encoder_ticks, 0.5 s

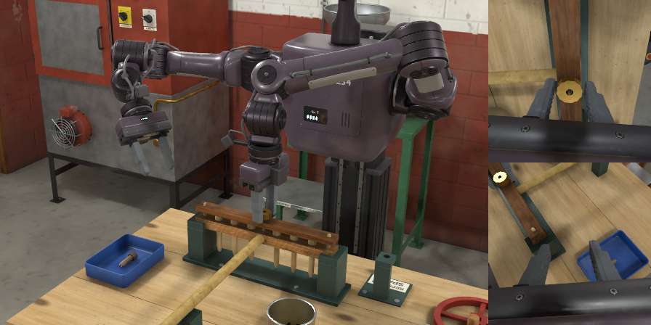R joints 86 81 -69 111 -64 26 -109, 500 -248 1073, 34 62 -71, 87 -49 -1, 48. L joints 123 8 -114 91 -71 32 74, 472 0 1009, 0 0 -100, -99 14 0, 37. Torso joints 692. Base. Camera 1561 557 1631, -81 -45 -38, -49 87 0
3029,2969,1260,3312,1317,2342,805,48,3451,2142,750,3089,1244,2417,2886,37,692,0,0,2048

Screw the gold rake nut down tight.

3030,2968,1260,3312,1316,2343,805,48,3440,2146,764,3082,1227,2410,3594,37,692,0,0,2048
